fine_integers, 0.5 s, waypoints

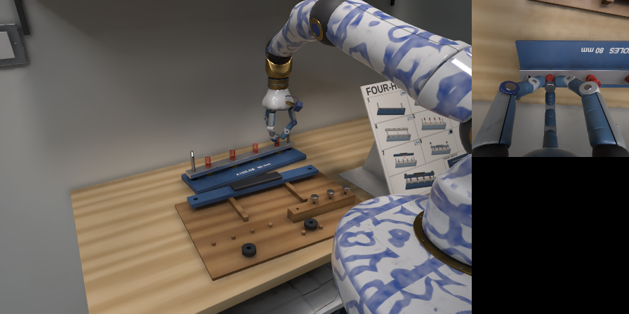R 683 -85 79, 1 0 -100, 44 90 0, 20, tips 0 -18 147, 15 9 147, -16 9 146. Base. Camera -121 462 488, 80 -40 -44, -46 -89 -4
68330,-8489,7872,7035,30548,37,2014,0,-1833,14680,1537,868,14682,-1588,894,14644,0,0,0

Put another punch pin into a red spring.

68305,-8482,9016,7034,30543,36,2689,0,-2141,14677,1880,1081,14682,-1860,1030,14646,-6,18,1
